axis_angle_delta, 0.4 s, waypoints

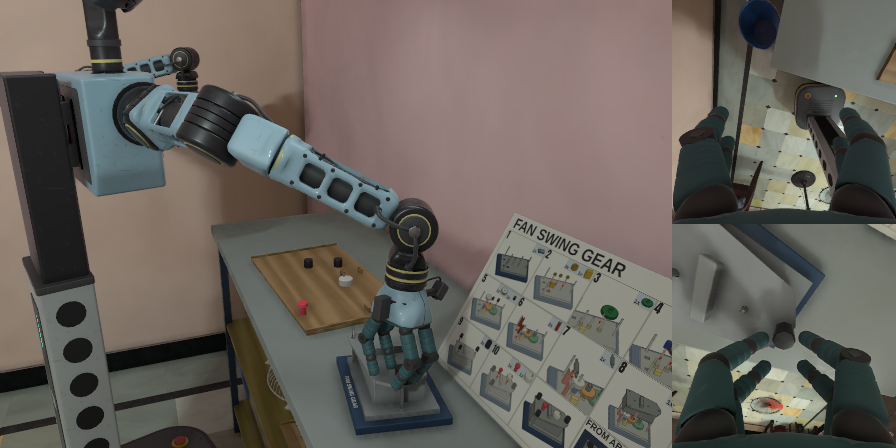R 226 -719 98, -14 -1 -99, 9 -100 0, 30, tips 18 -23 131, 19 23 131, -19 23 131, -19 -23 131. L 342 333 298, 0 0 -100, 0 -100 0, 112, tips 19 66 131, 19 -66 131, -19 -66 131, -19 66 131. Base. Camera -240 -1246 555, 54 78 -31, 82 -57 -1

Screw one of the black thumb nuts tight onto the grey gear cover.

right position: 1.0 -1.4 0.0; rotation: 0.00 0.00 1.00 61.1; gripper: 2.9; thumb: 0.0 0.0 0.0; index: 0.0 0.0 0.0; middle: 0.0 -0.1 -0.1; ring: 0.0 0.1 -0.1
left position: 0.0 0.0 0.0; rotation: -0.98 0.21 -0.02 0.1
base: 0.0 0.0 0.0
